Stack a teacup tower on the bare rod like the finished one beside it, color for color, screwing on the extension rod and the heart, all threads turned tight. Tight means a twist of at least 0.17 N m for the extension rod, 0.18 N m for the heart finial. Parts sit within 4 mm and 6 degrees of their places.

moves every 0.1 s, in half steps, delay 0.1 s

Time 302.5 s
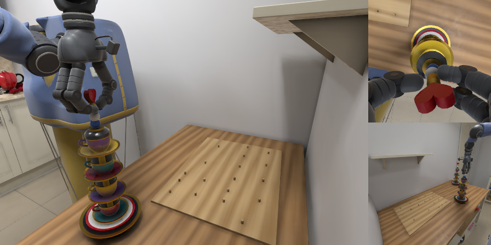C521 R445535367500600500484500401015t500481659i515518660m485518660e344430332

R498496503500420500500
R498496503500438500500t500504500i500496500m500496500e491504498
R498498503500466500500t500505500i500495500m500495500
Ri500495500m500495500
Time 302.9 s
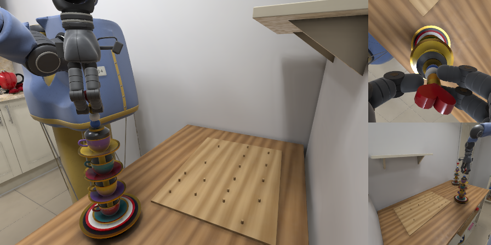C521 R445535367500600500537500407011t500483659i515517660m485517660e343429332

Rt500504500i500495500m500500499
R500498503500500500500t500504500i500501500
Rt500501498i500498498m500497498
Rt500505495i500495496m500492497
Rt500509493i500490495m500489495
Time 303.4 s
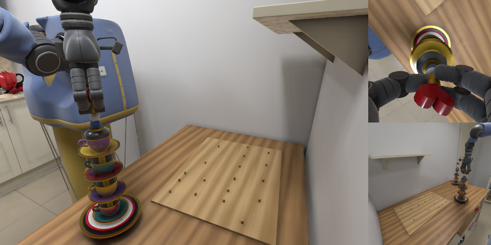C521 R445535367500600500539500408006t500486659i515514660m485515660e343430332

R499496504
Rt500510494m500491496
Ri500492497m500490496
Rt500511494i500492496
Ri500491496
R499496504500504500500
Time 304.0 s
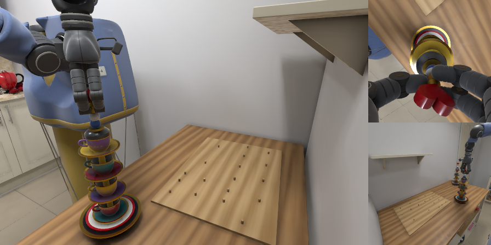C521 R445536367500600500538500408002t500488658i515511659m485513660e343430332

R500496503500524500500t500511493m500489495
R502496504500550500500e497506498
R502496504500572500500
R502496504500586500500e498506496
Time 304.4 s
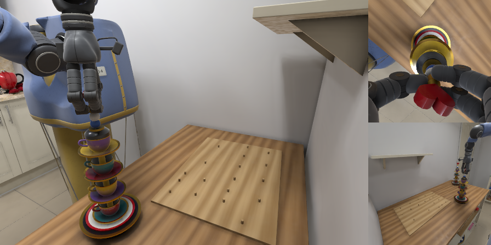C521 R445536367500600500506500400002t500488658i515511659m485513660e344430332

R502496504500594500500
R503496502500596500500e499508494
R503496502500594500500
R500496503500596500500e497510495
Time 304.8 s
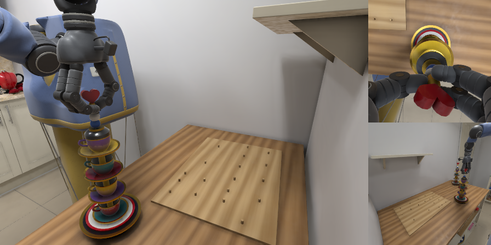C521 R446536366500600500440500420002t500488658i515511659m485513660e345430332

R502496501500598500500
R502496501500598500500e497510495
R499496502500598500500
R499496502500598500500e494512495
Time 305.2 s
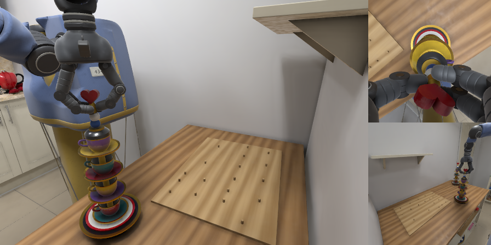C521 R446536366500600501402500481002t500488658i515511659m485512660e345431331

R499496502500598500500
R499496502500598500500e494510495
R499496502500598500500
R498496503499598502500e495512493
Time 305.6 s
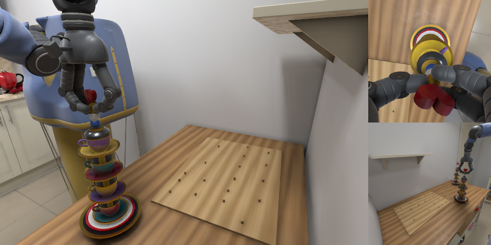C521 R446536365500600501415499552002t500488658i515511659m485512660e344433330

R498496503499598502500
R498496503500596500500e490510497
R498496503498594499500
R496496505499594502500
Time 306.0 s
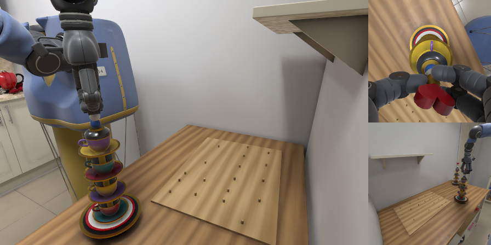C521 R446536364500600501470499595002t500487658i515511659m485512660e344434330

R496496505499596502500e495512493
R496496505500596500500
R497496508500594500500e490510497
R498496506500594500500e494506498
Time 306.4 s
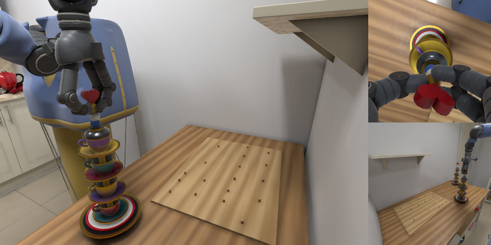C521 R445536365500600501540499592002t500487658i515511659m485512660e343436329

R497496508499594502500
R497496508499594502500e495508496
R499496507500594500500e496506499
R498496509500594500500
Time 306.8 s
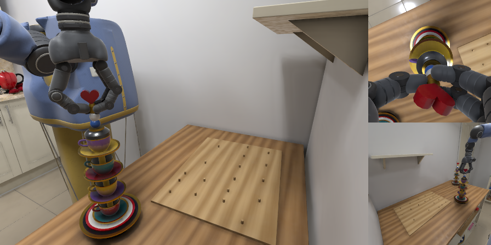C521 R444536365500600501590499544002t500487658i515511659m485512660e342436329

R498496509500594500500e498508496
R501496508499594502500e501506496
R501496508499594502500e500504497
R501496508500588500500
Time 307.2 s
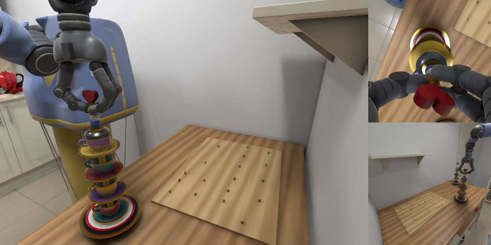C521 R444536366500600500597500475002t500487658i515511659m485512660e343436328

R501496508500574500500
R501496506502552501500e497506498
R501496506500524500500
Rt500510493m500491495
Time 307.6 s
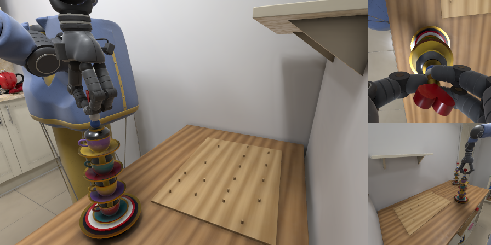C521 R444536366500600500579500439002t500487658i515511659m485512660e343436328

R499496504t500504497i500498498m500496498
Rt500496500i500505500m500503500
Rt500493501i500507501m500506500
Rt500493501i500507501m500506500
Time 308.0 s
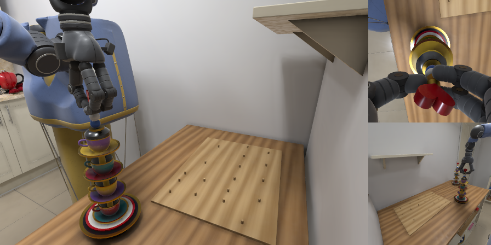C521 R444536366501600500579500439009t500484658i515515659m485515660e343436328

Rt500496501i500505501
Rt500499500i500502500
Rm500500501
Ri500499500m500499500
hold
R500498503500490500500
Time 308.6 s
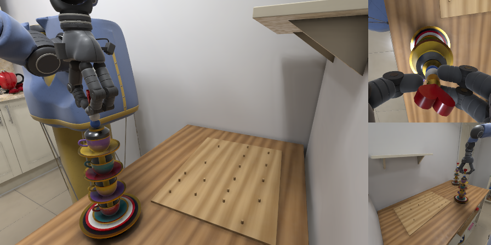C521 R444536366500600500580500439016t500480659i515518660m485518660e343436328

R499496502500466500500
R499496502500440500500e492506497
R497498500500420500500
R497498500500410500500e493504499
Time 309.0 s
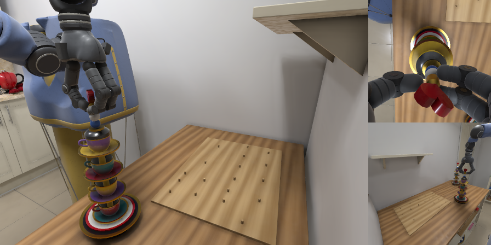C521 R444536366500600501595500468015t500480659i515518660m485518660e343437328

R500498500500408500500
R500496500498406499500e494502501
R500498500498406499500
R502496501500406500500e496502499
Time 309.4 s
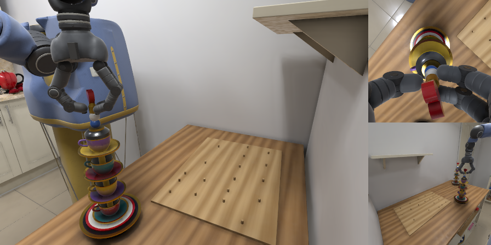C521 R444536365500600501593499536015t500480659i515518660m485518660e342436329

R502498501500406500500
R502498501498406499500e499500502
R502498501498406499500
R503496502500406500500e500500500
